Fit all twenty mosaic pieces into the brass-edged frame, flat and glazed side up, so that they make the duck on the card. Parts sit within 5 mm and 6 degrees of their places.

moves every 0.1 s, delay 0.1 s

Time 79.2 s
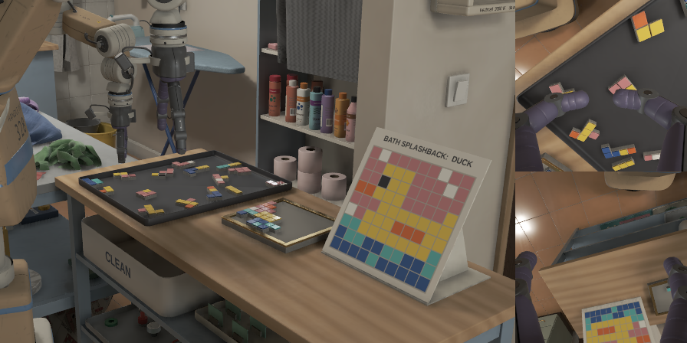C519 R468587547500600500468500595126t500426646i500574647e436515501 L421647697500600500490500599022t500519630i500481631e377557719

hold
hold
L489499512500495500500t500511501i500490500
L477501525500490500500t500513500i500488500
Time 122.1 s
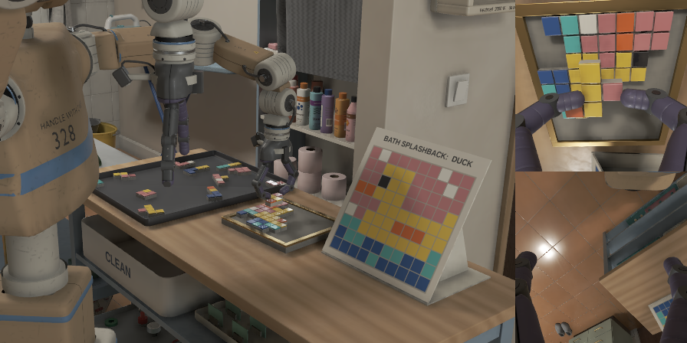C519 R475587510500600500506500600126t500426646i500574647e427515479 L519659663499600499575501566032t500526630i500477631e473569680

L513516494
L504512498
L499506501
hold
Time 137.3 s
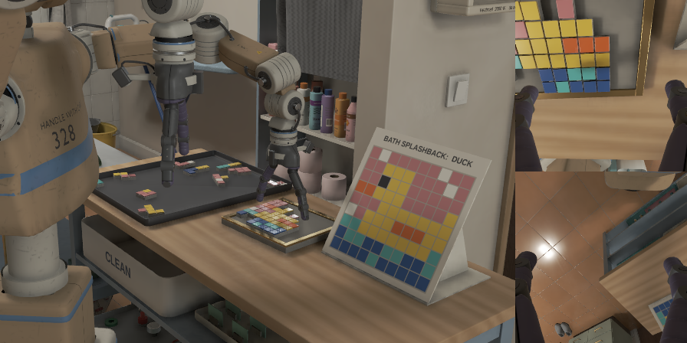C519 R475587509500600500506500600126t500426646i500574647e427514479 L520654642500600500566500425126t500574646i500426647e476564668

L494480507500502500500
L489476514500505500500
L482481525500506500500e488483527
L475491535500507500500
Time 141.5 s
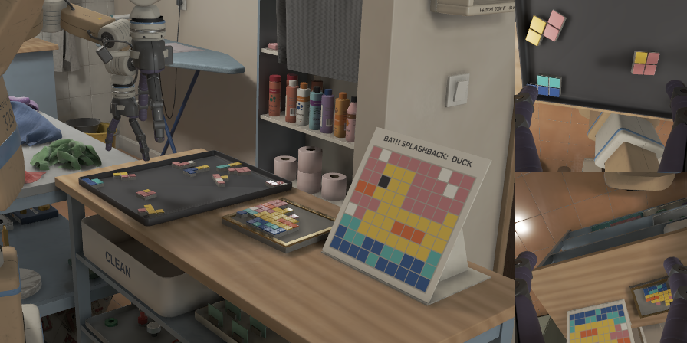C519 R458587563500600500468500595126t500426646i500574647e426514517 L418648721502600498576497435126t500575646i500426647e370558734

L465525502495509494500
L477528501495507495500
L488526500496505497500
L494519499498503498500
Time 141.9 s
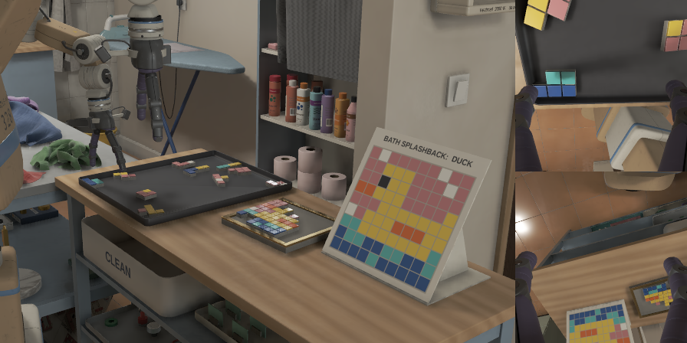C519 R457587563500600500468500595126t500426646i500574647e426515517 L406659722510599490567486427126t500575646i500426647e352566740

L497511499
hold
L499500499
hold
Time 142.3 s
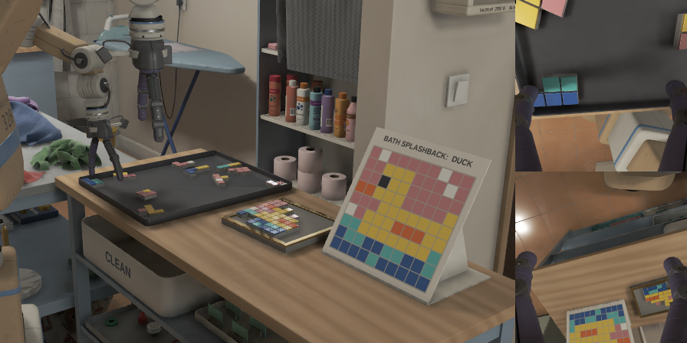C519 R458587563500600500468500595126t500426646i500574647e426515517 L405664722511599488566484426126t500575646i500426647e351569741

L500498499
hold
hold
L500503499
L500507499
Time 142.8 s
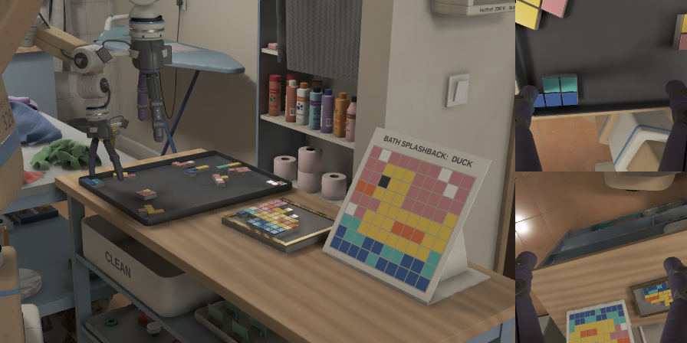C519 R458587563500600500468500595126t500426646i500574647e426514517 L405664722511599488566484426126t500575646i500426647e351569741

L499506498
L500503498500500500500
L501501497
L503499495
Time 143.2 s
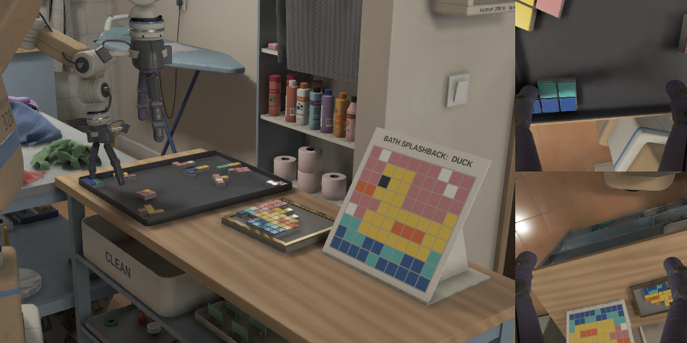C519 R458587563500600500468500595126t500426646i500574647e426514517 L405667722511599488566484426126t500575646i500426647e352570741

L506498492
L508498489i500501500
L509498488
L509498488
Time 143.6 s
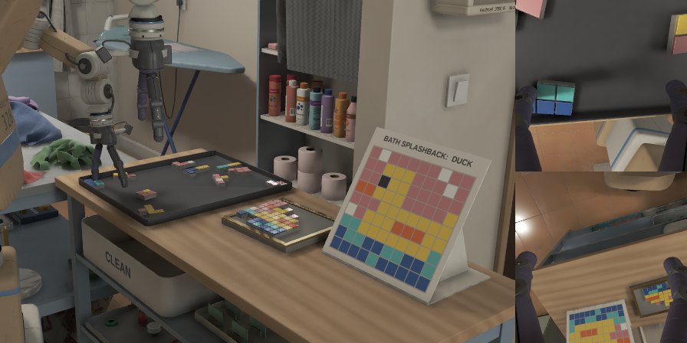C519 R458587563500600500468500595126t500426646i500574647e426514517 L408667719510599488566484426126t500575646i500425646e355570740

L506499491
L503499495
L500497498i500502501
L498494500
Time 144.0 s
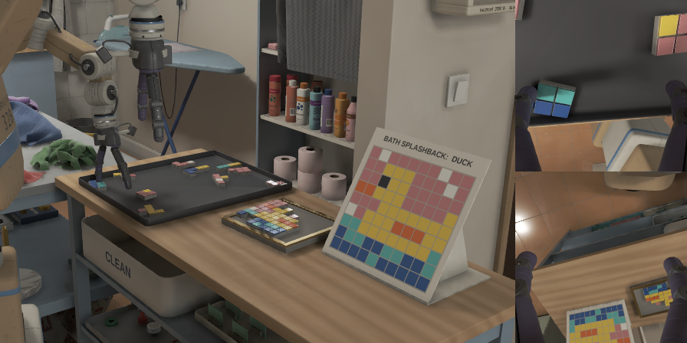C519 R458587563500600500468500595126t500426646i500574647e426514517 L411667716510599488566484426126t500575646i500425646e359570739

L498486500i500501501
L499477499
L500469499
L500468499
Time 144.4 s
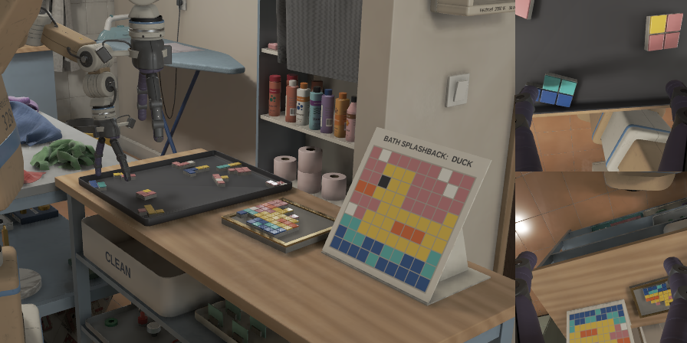C519 R458587563500600500468500595126t500426646i500574647e426514517 L410660716511599488566484426126t500575646i500426647e357568739

L499480499
hold
hold
hold
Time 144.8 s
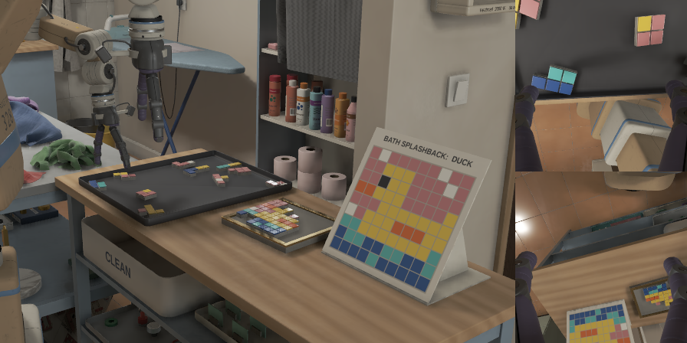C519 R458587563500600500468500595126t500426646i500574647e426514517 L410654716511599488566484426126t500575646i500426647e355564740

L499498499
hold
hold
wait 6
L497503501501502501500t500494500i500506499
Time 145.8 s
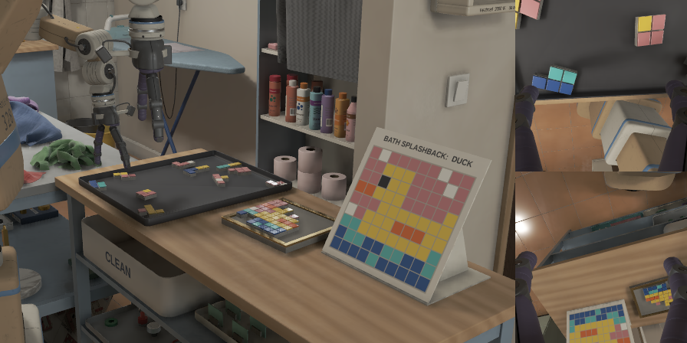C519 R458587563500600500468500595126t500426646i500574647e426514517 L410653716511599488566484426126t500575646i500426647e355564739

L493507503501504501500t500487500i500512499
L485507509504512503500t500488500i500511499
L477508515507520504500t500490500i500511500
L480515513508522504500t500494500i500512500
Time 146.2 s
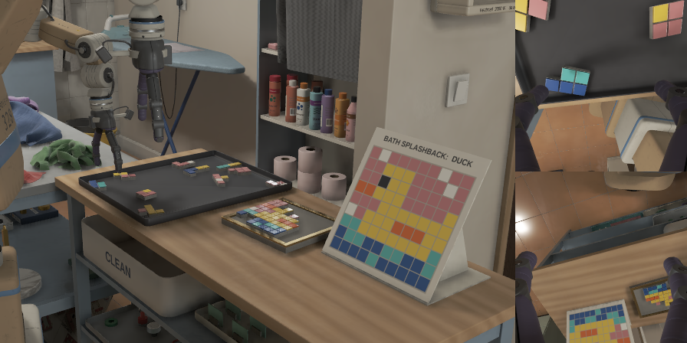C519 R458587563500600500468500595126t500426646i500574647e426515517 L406657719506599491556490418107t500562646i500438646e355565740

L487522508507519504500t500495500i500512500
L494519503505513503500t500495500i500512500
L497512500503506501500t500494500i500512496
L498505499t500493500i500512491
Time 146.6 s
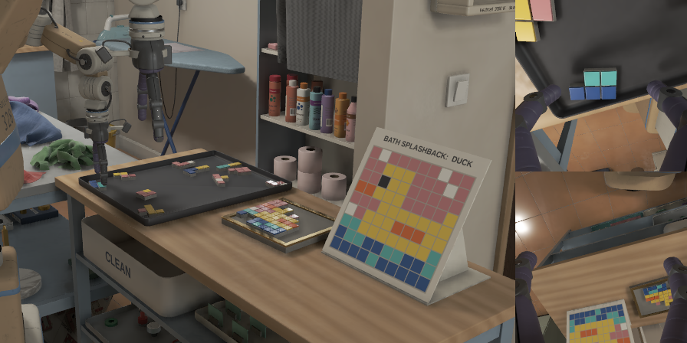C519 R458587563500600500468500595126t500426646i500574647e426515517 L401665723500600499534499406086t500555646i500452646e357568739

L499500499t500492500i500514485
Lt500491498i500507490
Lt500492494i500503493
Lt500492491i500501497
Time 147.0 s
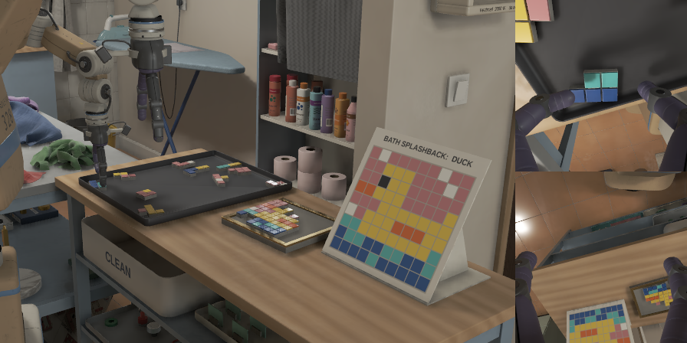C519 R458587563500600500468500595126t500426646i500574647e426514517 L401666723500600500534500406060t500544645i500467633e358568739

Lt500491488
Lt500496494
Lt500497496
Lt500498497
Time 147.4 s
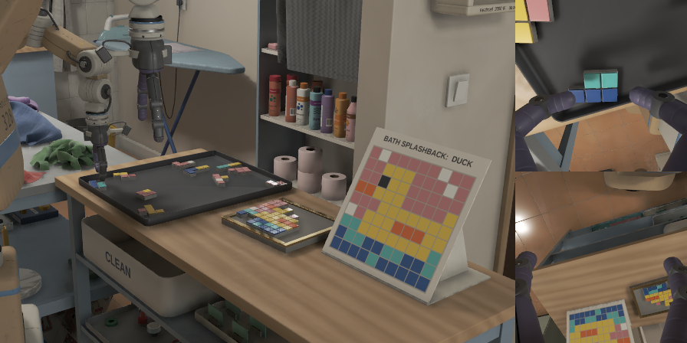C519 R458587563500600500468500595126t500426646i500574647e426514517 L401666723500600500534500406050t500535634i500468631e358568739

Lt500496496
Lt500499501i500504499
Lt500499499i500501500
L499498499500501500500t500499500i500502499
Lt500499498i500498500
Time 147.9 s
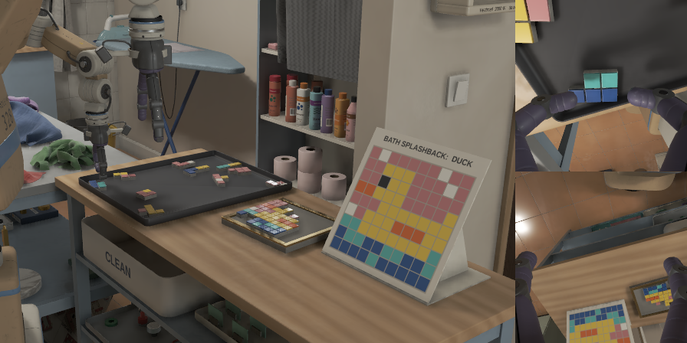C519 R458587563500600500468500595126t500426646i500574647e426514517 L401666723500600500534500406046t500533632i500470630e358568739

hold
hold
hold
L500510499
L499520498
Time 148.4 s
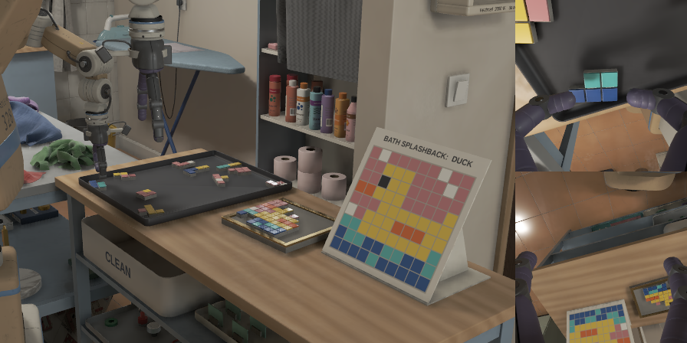C519 R458587563500600500468500595126t500426646i500574647e426514517 L401667723500600500533500406047t500532630i500469630e358568739

L499517498
L500508499
L499503499
L499499499
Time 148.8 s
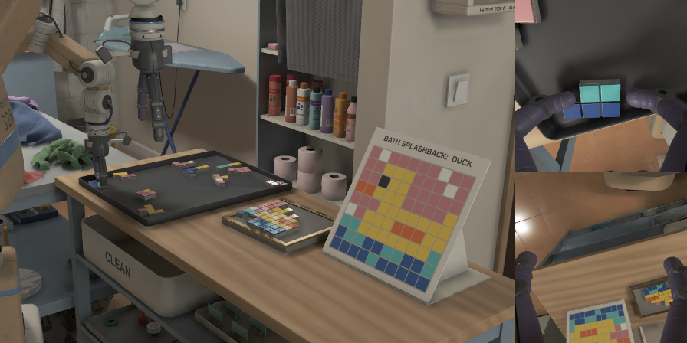C519 R458587563500600500468500595126t500426646i500574647e426514517 L401674723500600500533500406047t500532630i500469630e360572739

hold
hold
Lt500496500i500505501
hold
Li500505500
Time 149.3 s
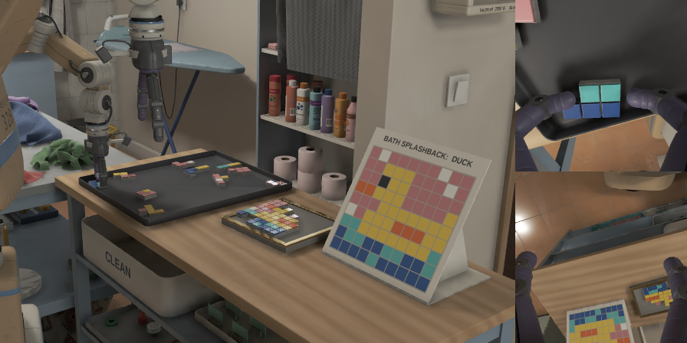C519 R458587563500600500468500595126t500426646i500574647e426514517 L401673723500600500533500406045t500531630i500469630e360572739

Lt500494500i500505500
Li500505500
Li500505500
Lt500502499i500502499
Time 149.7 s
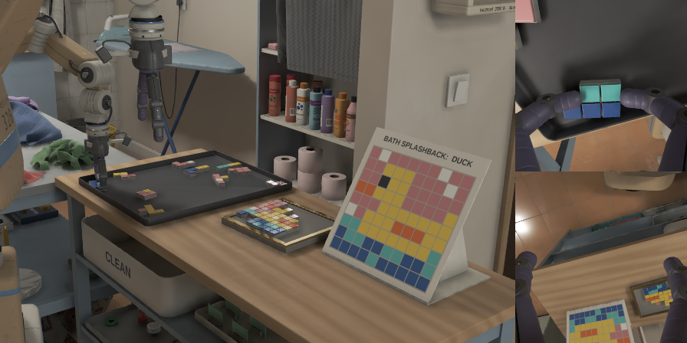C519 R458587563500600500468500595126t500426646i500574647e426514517 L401673723500600500533500406033t500525631i500475631e360572739

Lt500500498i500505497
L499498499t500499498
L499493499t500497499i500506498
L500485499500498500500t500496499
L501473498500492500500t500495498i500507498
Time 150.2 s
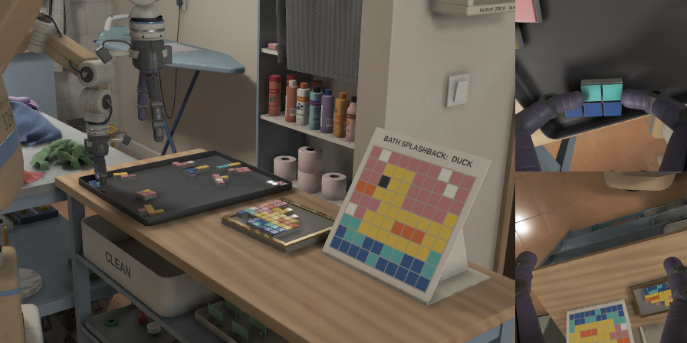C519 R458587563500600500468500595126t500426646i500574647e426515517 L401672723500600500533500406033t500526630i500477630e360571739

L506465496501485500500t500494498i500508497
L524470489501476500500i500509497
L542481482500469501500t500494498
L550490478500466501500
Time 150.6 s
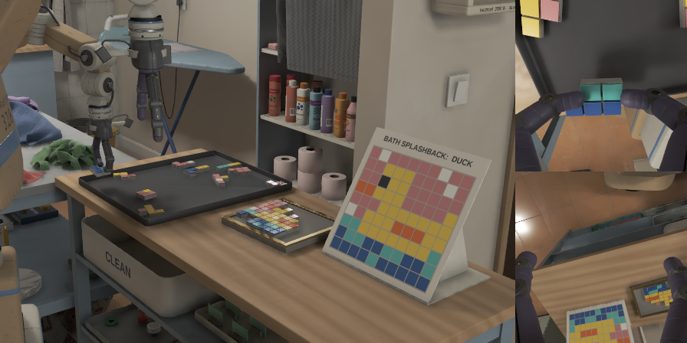C519 R457587563500600500468500595126t500426646i500574647e426514517 L406661721501600500554500416032t500526630i500477630e361566738

L553496477500467500500
L553498476500477500500
L551498477500489499500
L543497481
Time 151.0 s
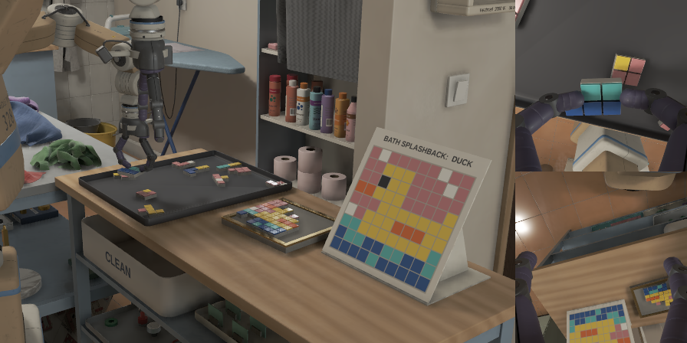C519 R458587563500600500468500595126t500426646i500574647e426514517 L429658711499600500585501448032t500526630i500477631e384567727

L534497485
L522496490501500499500
L513494494
L505495498
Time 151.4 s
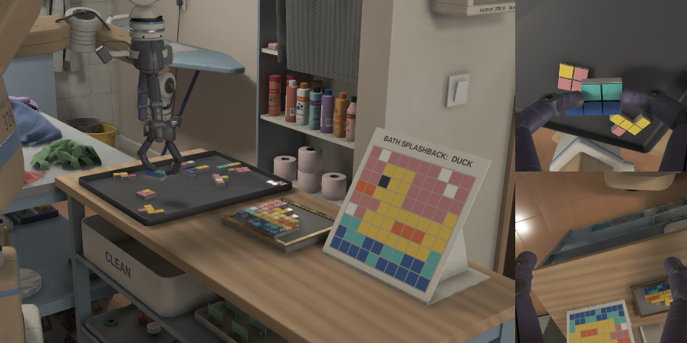C519 R458587563500600500468500595126t500426646i500574647e426514517 L445658705499600500587500450032t500526630i500477631e396567715

hold
hold
hold
hold
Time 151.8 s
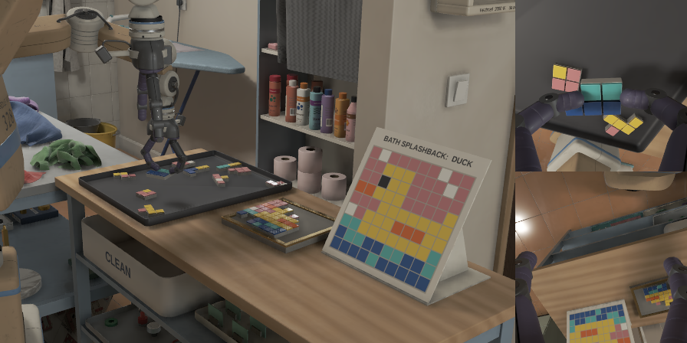C519 R458587563500600500468500595126t500426646i500574647e426514517 L446657704500600500587500450032t500526630i500477631e397567714

L498499500
hold
L498499500
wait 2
B500500499
B505499492
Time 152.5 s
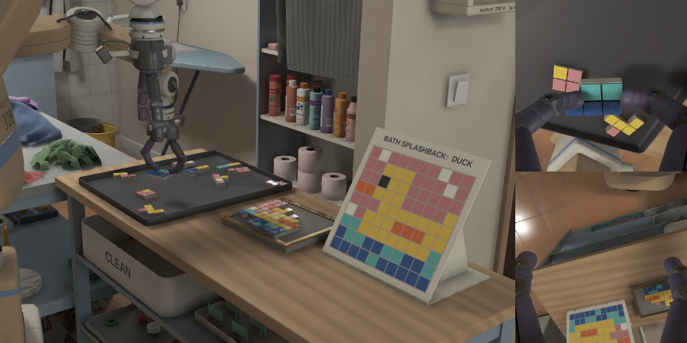C519 R458587563500600500468500595126t500426646i500574647e426514517 L446657704500600500587500450032t500526630i500477631e397567714

B514497478
B523494463
B529492452
B533490445
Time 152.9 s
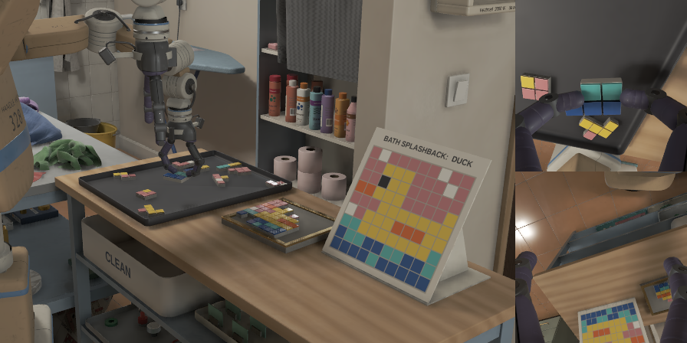C519 R462587556500600500476500597126t500426646i500574647e426515514 L462657697500600500582500443032t500526630i500477631e410567711

B533490445
L497497499500500500500 B531492450
B526493458
L497498501 B518495471
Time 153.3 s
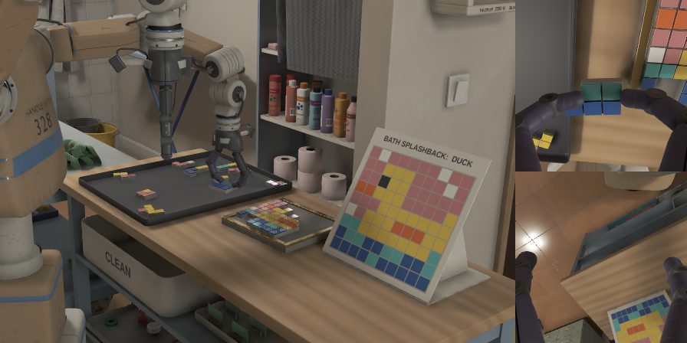C519 R468587539500600500492500600126t500426646i500574647e426514503 L491657679500600500572500431032t500526630i500477631e442567702

B508498487
hold
hold
hold
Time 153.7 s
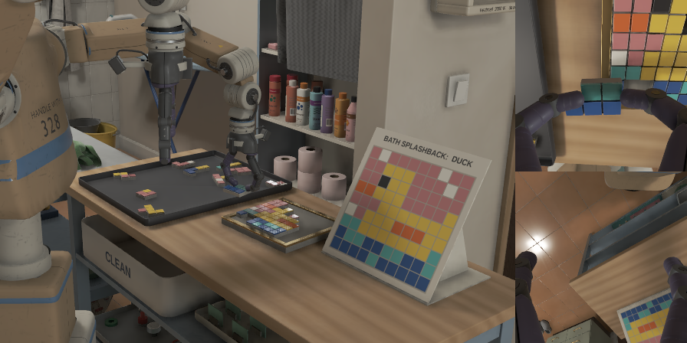C519 R468587535500600500495500600126t500426646i500574647e425514499 L496657674500600500570500428032t500526630i500477631e452567698

hold
hold
hold
hold
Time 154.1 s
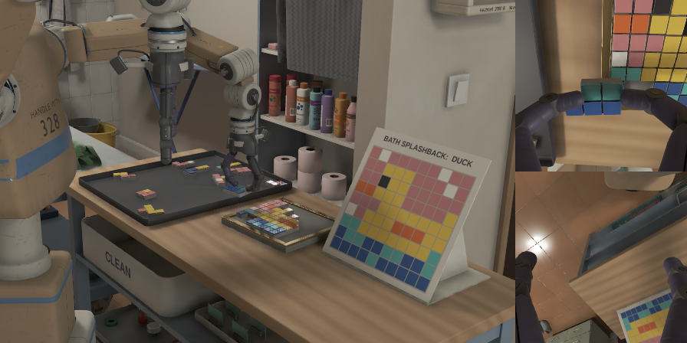C519 R469587535500600500495500600126t500426646i500574647e425514500 L497657675500600500570500428032t500526630i500477631e452567697

hold
hold
L504501483498501502500
L509505467496503505500
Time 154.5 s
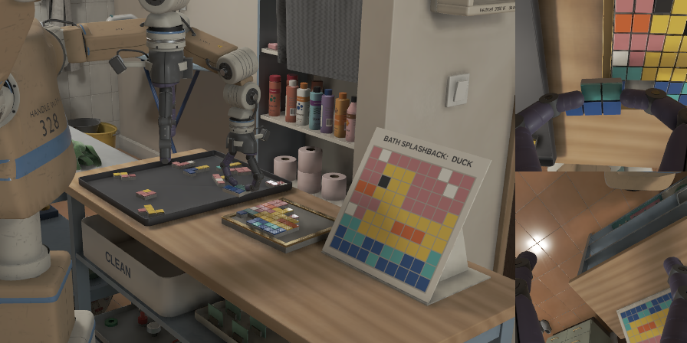C519 R469587536500600500495500600126t500426646i500574647e425514500 L497657674499600500570500428032t500526630i500477631e452567697

L509512467496503505500
L506519475497503504500
L502518488498502503500
L500512496
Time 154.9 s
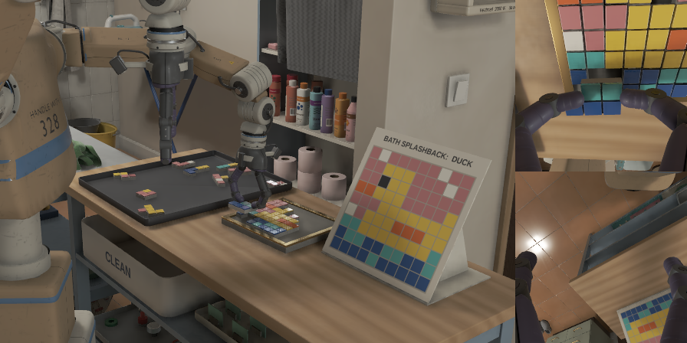C519 R469587535500600500495500600126t500426646i500574647e425514500 L500664661491599495566502425032t500526630i500477631e457573680

L498506500
hold
hold
hold
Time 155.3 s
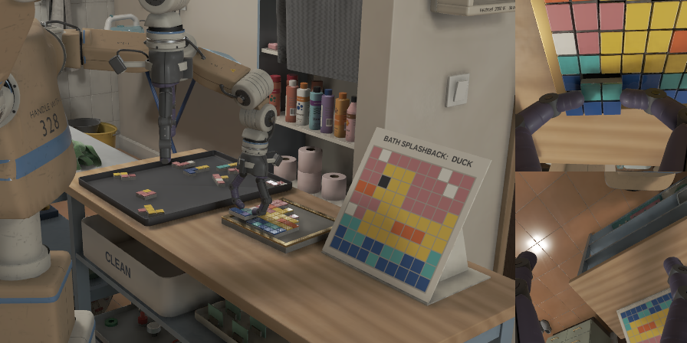C519 R469587535500600500495500600126t500426646i500574647e425514500 L501667661491599494566502425032t500526630i500477631e457576677

L498499500
L497500500
L497502501
L497504501
hold
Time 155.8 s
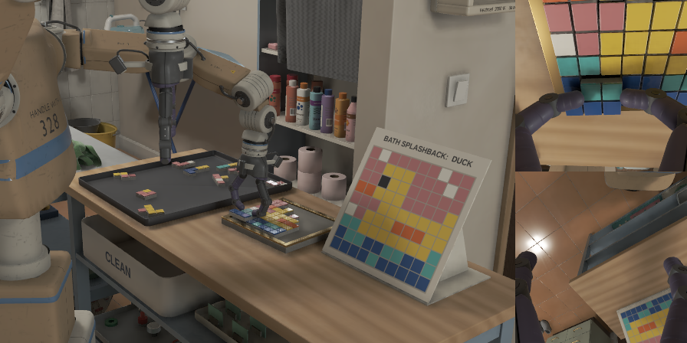C519 R469587535500600500495500600126t500426646i500574647e425514500 L501668661491599494566502425032t500526630i500477631e457577677

hold
hold
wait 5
L497500500500501500500
hold
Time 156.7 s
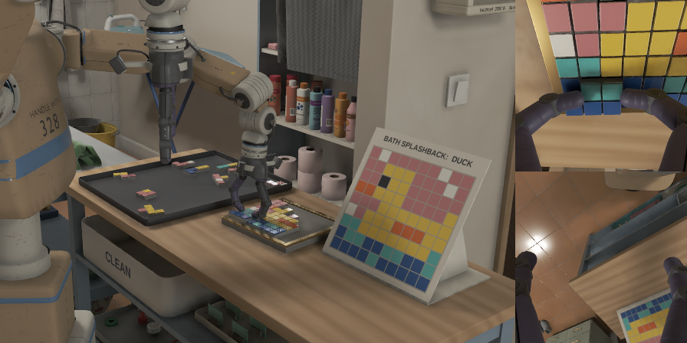C519 R469587535500600500495500600126t500426646i500574647e425514500 L500669661491599494566502425032t500526630i500477631e457577676

L497500501
hold
hold
L498499500
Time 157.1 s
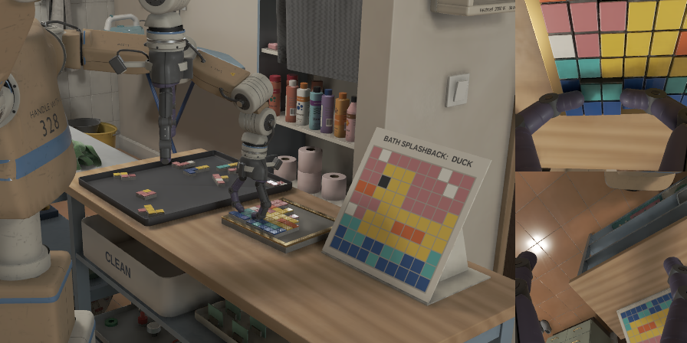C519 R469587535500600500495500600126t500426646i500574647e425514500 L500669661491599494565502424032t500526630i500477631e457578676

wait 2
Lt500496498i500507497
Lt500499499i500503499
Lt500501500i500499500
Lt500503500i500496500
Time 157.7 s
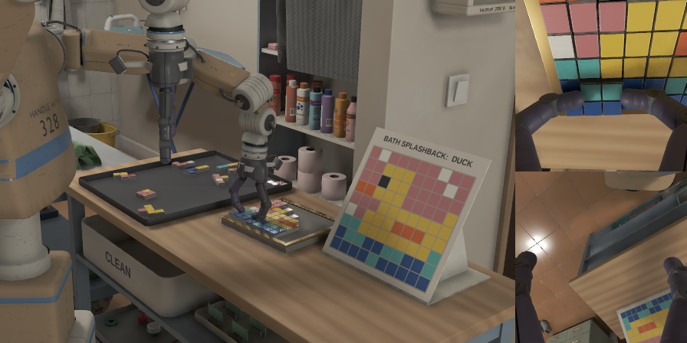C519 R469587535500600500495500600126t500426646i500574647e425514500 L500669661491599494565502424032t500526630i500477631e457578676

Lt500505500i500495500
Lt500503500i500495500
hold
Li500499500
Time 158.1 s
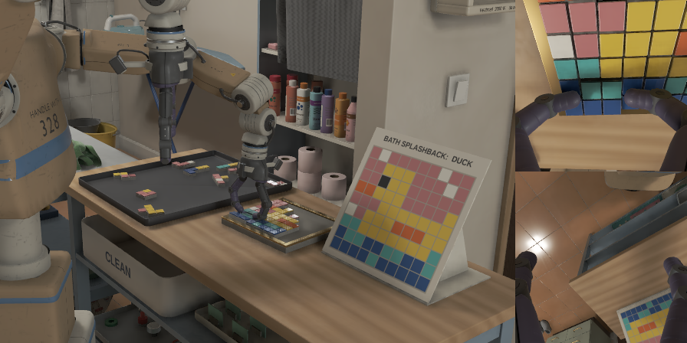C519 R469587535500600500495500600126t500426646i500574647e425514500 L500669660491599494565502424041t500530630i500472631e457578676

hold
L497496501
L497492501
L497487501
L497483502500498500500
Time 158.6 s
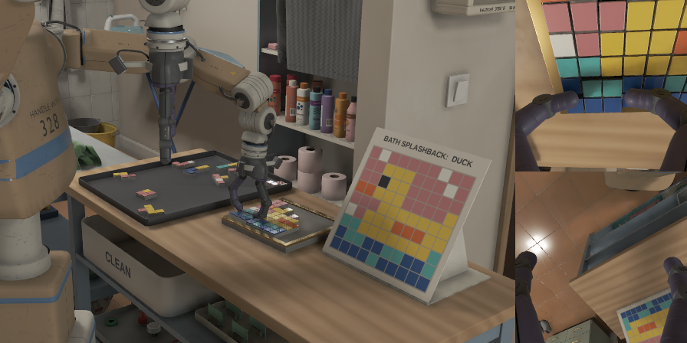C519 R469587535500600500495500600126t500426646i500574647e425514500 L500668661491599494565502424042t500530630i500471631e457577677

L496479505500491500500
L495477510500483499500
L494481517500474499500e493487528
L493487521500467500500e492488527
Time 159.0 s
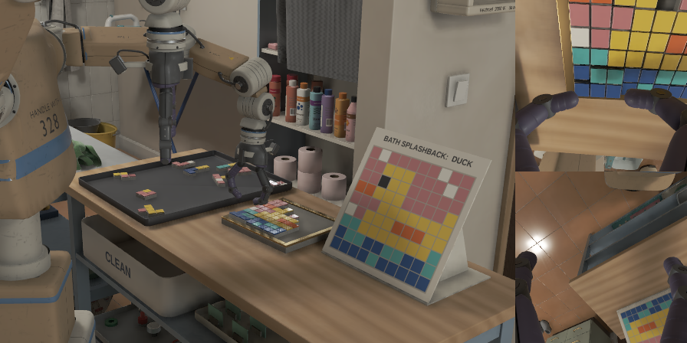C519 R469587535500600500495500600126t500426646i500574647e425514500 L500660663493600493575501434042t500530630i500471631e456571684

L493493524500464500500e491496528
L493497524500464500500e490501526
L492498525501462500500e490499525
L492498525501462500500e489500522
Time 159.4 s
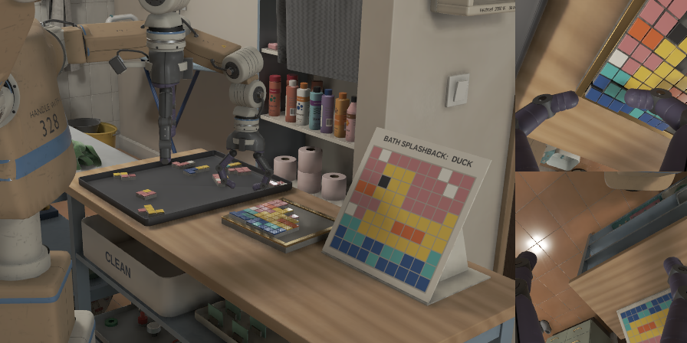C519 R469587536500600500495500600126t500426646i500574647e425515500 L498656673498600491598501481042t500530630i500471631e452568698

Re502500502 L493498524501464500500
L493499524501463501500e490503515
L493500525501463501500e492499515
L494497524501464500500e491499513
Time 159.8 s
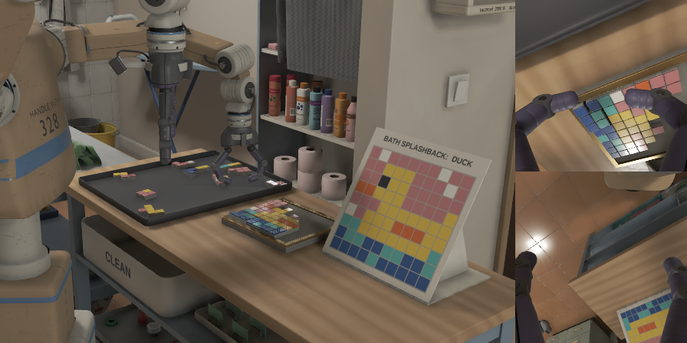C519 R469587536500600500495500600126t500426646i500574647e425515500 L495657684502600493593501538042t500530630i500471631e447569708

L493498524501463500500e491501513
L493499524500463501500e492499510
L494499523500464501500e494499508
L493498524501463501500e494501508
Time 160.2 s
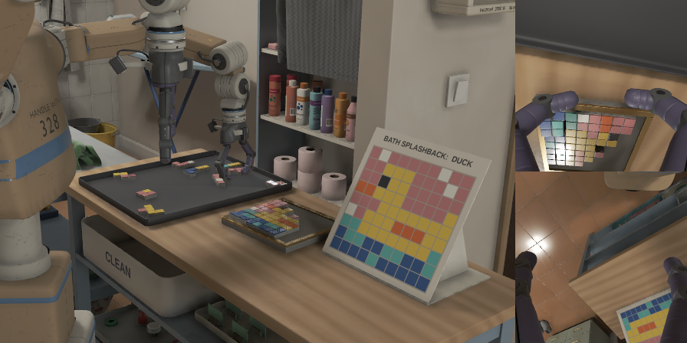C519 R469587536500600500495500600126t500426646i500574647e425515500 L493656695505600496558501582042t500530630i500471631e442568715

L493499524501462501500e495499507
L494499524500463501500e496499506
L494498523500464501500e496502504
L493498524500463501500e496500505
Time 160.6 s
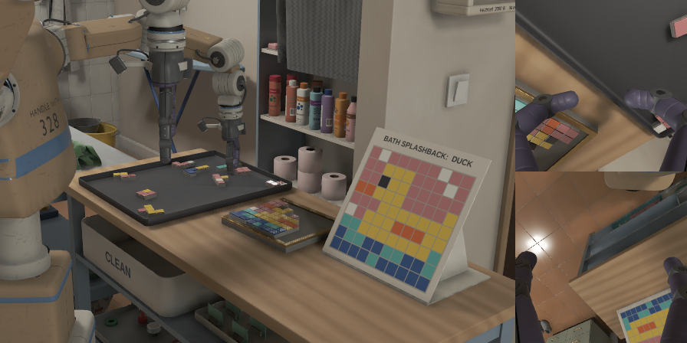C519 R469587536500600500495500600126t500426646i500574647e425514500 L491656706505600499505501600042t500530630i500471631e438568719

L493499524500463501500e497499504
L494498523500464501500
L494498524500463501500e499501500
L494498524500463501500
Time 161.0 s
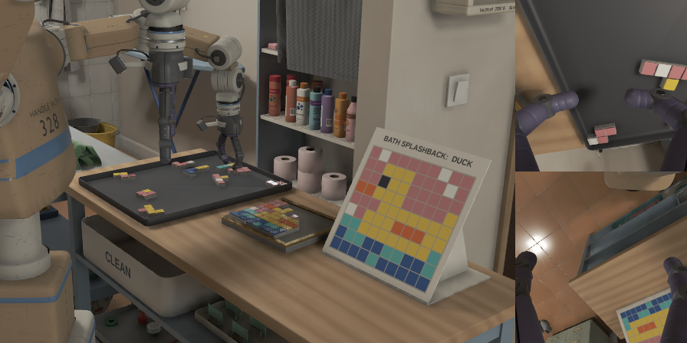C519 R469587536500600500495500600126t500426646i500574647e425514500 L489656717503600501451501587042t500530630i500471631e436568721

L494498524500462501500
L493499524500463501500
L493501524500463500500
L494503522500463500500
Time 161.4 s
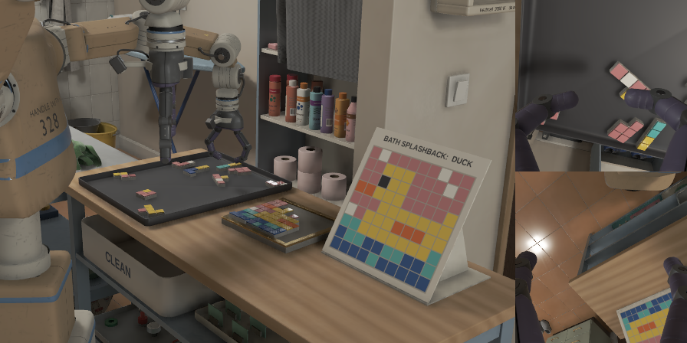C519 R469587536500600500495500600126t500426646i500574647e425514500 L486656728501600501411500546042t500530630i500471631e435569722

L494509520499463500500
L495515516499465500500
L497519509500474500500
L498520504500483500500
